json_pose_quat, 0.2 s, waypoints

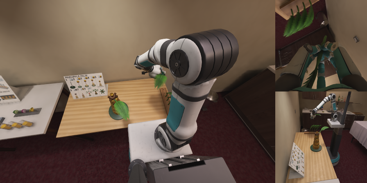R 500 -93 1238, 10 -73 -68, 17 -66 73, 8, tips 0 -11 147, 14 -4 146, 7 10 146, -7 11 147, -12 -3 147. Base. Camera 12 177 1786, 55 -8 -83, -14 -99 0
{"arm": {"position": [0.500, -0.093, 1.238], "rotation": [0.403, 0.910, 0.100, 0.010], "gripper": 0.008, "thumb": [0.000, -0.011, 0.147], "index": [0.014, -0.004, 0.146], "middle": [0.007, 0.010, 0.146], "ring": [-0.007, 0.011, 0.147], "little": [-0.012, -0.003, 0.147]}, "base": [0.000, 0.000, 0.000]}

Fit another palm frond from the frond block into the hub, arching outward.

{"arm": {"position": [0.501, -0.095, 1.238], "gripper": 0.009, "thumb": [-0.001, 0.007, 0.135], "index": [-0.004, 0.003, 0.134], "middle": [-0.009, -0.011, 0.127], "ring": [0.006, -0.014, 0.128], "little": [0.011, 0.003, 0.131]}, "base": [-0.001, 0.007, 0.000]}
